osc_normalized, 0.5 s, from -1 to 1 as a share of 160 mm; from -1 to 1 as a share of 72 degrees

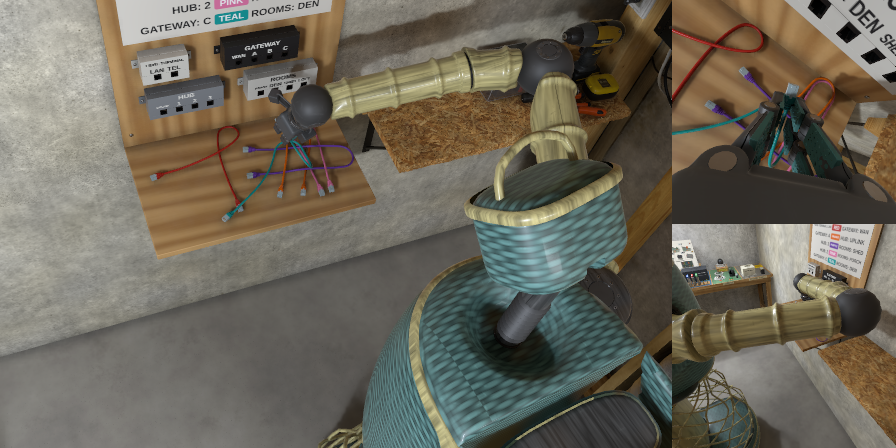R 797 -26 997, 49 -4 -87, 16 -98 14, 12. Base. Camera -175 522 2260, 45 -35 -82, -46 -88 12

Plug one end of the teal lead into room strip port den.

[0.316, -0.079, -0.044, 0.101, -0.092, -0.178, 1.00, 0.000, 0.000, 0.000]
